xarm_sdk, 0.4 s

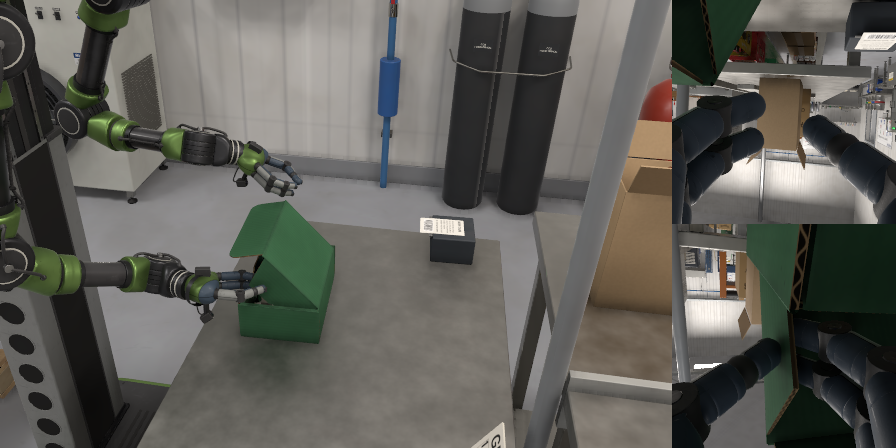R 440 -56 132, 97 26 -4, -26 94 -20, 0, tips 0 -10 145, 12 9 146, -12 6 146. L 450 217 239, 90 -14 -42, 17 99 3, 22, tips 0 20 146, 12 -19 147, -12 -19 146. Base. Camera 775 -1082 943, -14 84 -52, 98 17 1
right.set_servo_cartesian([439.9, -55.8, 132.2, -100.5, 78.4, -85.3])
right.set_gripper_position(0)
right.move_thumb(0.0, -9.5, 144.7)
right.move_index(11.5, 9.4, 146.5)
right.move_middle(-11.5, 5.6, 146.0)
left.set_servo_cartesian([449.6, 217.0, 238.8, 176.4, 65.3, 167.1])
left.set_gripper_position(147)
left.move_thumb(0.0, 19.9, 145.5)
left.move_index(11.5, -19.2, 146.9)
left.move_middle(-11.5, -18.9, 146.3)
base.move(0.0, 0.0, 0.0)

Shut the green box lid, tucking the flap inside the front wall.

right.set_servo_cartesian([440.1, -55.2, 130.6, -101.9, 78.0, -86.6])
right.set_gripper_position(126)
right.move_thumb(0.0, -20.8, 144.9)
right.move_index(11.5, 18.5, 146.4)
right.move_middle(-11.5, 16.9, 146.6)
left.set_servo_cartesian([463.5, 139.5, 236.2, 180.2, 61.9, 166.0])
left.set_gripper_position(144)
left.move_thumb(0.0, 19.8, 145.6)
left.move_index(11.5, -19.1, 147.0)
left.move_middle(-11.5, -19.0, 146.3)
base.move(0.0, -0.1, 0.0)
